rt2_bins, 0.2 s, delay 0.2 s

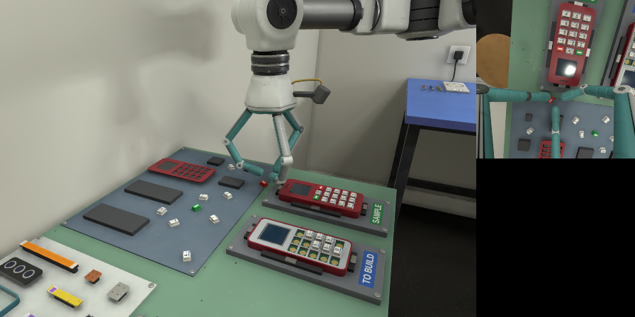R 475 40 810, -5 0 -100, -9 100 0, 21, tips 0 -17 168, 15 8 167, -15 8 168. Base. Camera 117 402 1105, 70 -57 -43, -63 -78 -1

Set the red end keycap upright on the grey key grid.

0 129 128 128 128 128 128 224 128 128 128 128 128 128 128 128 128 128 128 128
